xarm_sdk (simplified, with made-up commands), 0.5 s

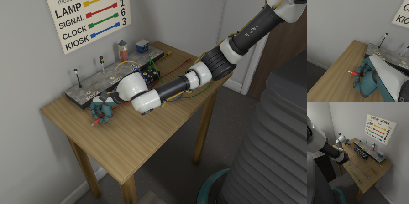R 489 -519 15, 40 6 -92, 21 -98 3, 0, tips 18 36 106, 19 57 107, 6 44 64, -10 41 57, -22 41 52. Base. Camera 657 44 633, -44 -58 -69, -79 61 -1
arm.set_servo_cartesian([489.0, -519.4, 15.3, 178.3, -23.6, 13.0])
arm.set_gripper_position(0)
arm.move_thumb(17.7, 35.6, 105.6)
arm.move_index(18.5, 57.0, 107.4)
arm.move_middle(6.4, 43.8, 64.0)
arm.move_ring(-9.7, 40.9, 57.1)
arm.move_little(-21.6, 40.9, 51.9)
base.move(0.0, 0.0, 0.0)

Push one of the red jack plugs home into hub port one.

arm.set_servo_cartesian([459.1, -527.7, 61.3, 172.4, -3.7, 22.7])
arm.move_thumb(18.7, 39.6, 103.6)
arm.move_index(19.5, 53.0, 105.4)
arm.move_middle(6.4, 44.2, 63.4)
arm.move_ring(-10.7, 42.7, 55.6)
arm.move_little(-21.6, 41.8, 51.1)
base.move(0.0, 0.1, 0.0)
